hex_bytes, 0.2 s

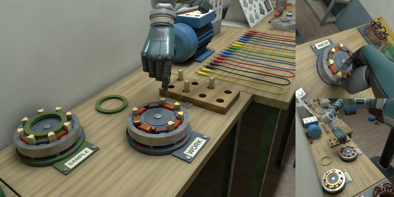R 28 311 589, -1 100 -3, -19 -3 -98, 11, tips 15 28 124, 15 66 125, 7 43 70, -10 40 64, -21 39 57. Base. Camera 418, -3 51 86, 100 6 0

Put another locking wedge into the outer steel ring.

98B66F7C8820828496E118008008008008008008017F580E80180080E7F9801813800800800
